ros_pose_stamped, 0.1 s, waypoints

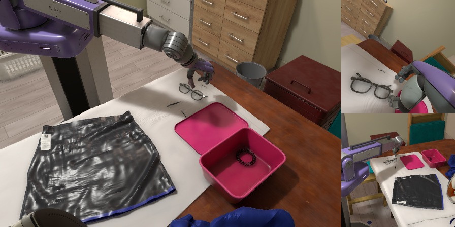R 85 675 86, 0 4 -100, -64 77 3, 44, tips 15 18 122, 24 77 123, 7 77 123, -9 31 78, -18 32 70. Camera 896 706 695, -71 -13 -69, -18 98 0
pose: {position: {x: 0.0848, y: 0.6752, z: 0.0864}, orientation: {x: -0.340, y: 0.940, z: 0.019, w: 0.007}}
gripper: {position: 0.0438}
thumb: {thumb_x: 0.0153, thumb_y: 0.0184, thumb_z: 0.1218}
index: {index_x: 0.0235, index_y: 0.0774, index_z: 0.1228}
middle: {middle_x: 0.0066, middle_y: 0.0769, middle_z: 0.1228}
ring: {ring_x: -0.0089, ring_y: 0.0311, ring_z: 0.0781}
little: {little_x: -0.0185, little_y: 0.0320, little_z: 0.0701}

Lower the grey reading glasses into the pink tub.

pose: {position: {x: 0.0609, y: 0.6574, z: 0.0804}, orientation: {x: -0.383, y: 0.924, z: 0.005, w: 0.000}}
gripper: {position: 0.0440}
thumb: {thumb_x: 0.0154, thumb_y: 0.0181, thumb_z: 0.1218}
index: {index_x: 0.0239, index_y: 0.0778, index_z: 0.1227}
middle: {middle_x: 0.0066, middle_y: 0.0770, middle_z: 0.1228}
ring: {ring_x: -0.0086, ring_y: 0.0306, ring_z: 0.0770}
little: {little_x: -0.0181, little_y: 0.0322, little_z: 0.0706}
